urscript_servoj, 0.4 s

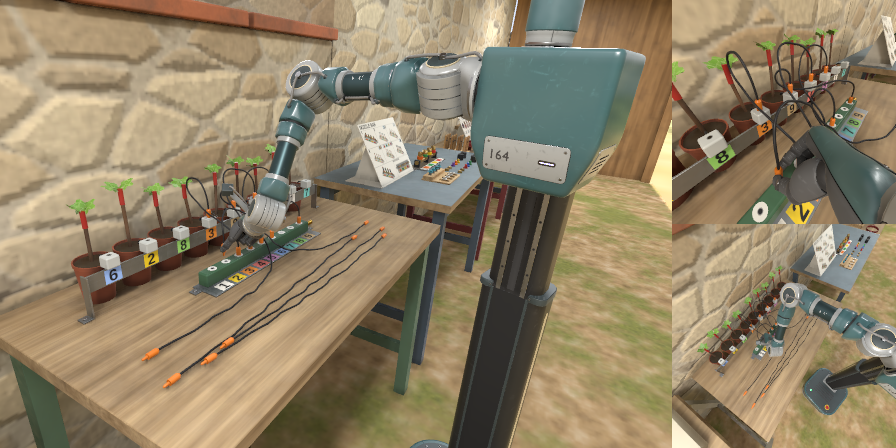R joints 65 86 -122 99 -150 74 23, 271 -631 88, 41 -48 -78, -76 -65 0, 1, tips 15 35 124, 16 57 126, 6 45 62, -10 43 56, -22 42 51. Torso joints 825. Base. Camera 790 247 558, -68 -63 -37, -70 71 6
servoj([1.1342, 1.5043, -2.1279, 1.7213, -2.6228, 1.2896, 0.4011])
rq_move(253)
set_thumb([0.015, 0.035, 0.124])
set_index([0.016, 0.057, 0.126])
set_middle([0.006, 0.045, 0.062])
set_ring([-0.010, 0.043, 0.056])
set_little([-0.022, 0.042, 0.051])
set_torso([0.825])
set_base([0.000, 0.000, 0.0000])

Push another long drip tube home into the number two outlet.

servoj([1.1337, 1.5041, -2.1276, 1.7202, -2.6206, 1.2888, 0.4002])
rq_move(254)
set_thumb([0.016, 0.044, 0.121])
set_index([0.018, 0.047, 0.123])
set_middle([0.006, 0.045, 0.063])
set_ring([-0.010, 0.044, 0.055])
set_base([0.000, 0.000, -0.0003])
